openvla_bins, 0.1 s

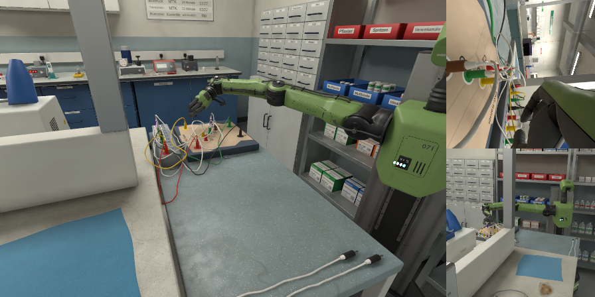R -149 -136 971, -76 65 4, 13 21 -97, 6, tips 18 32 106, 18 62 108, 6 43 73, -10 40 66. Base. Camera 411, 1 -89 -45

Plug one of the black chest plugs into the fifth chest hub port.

132 131 112 126 128 117 16 128 128 128 128 128 128 128 128 128 128 128 128 128 128 128
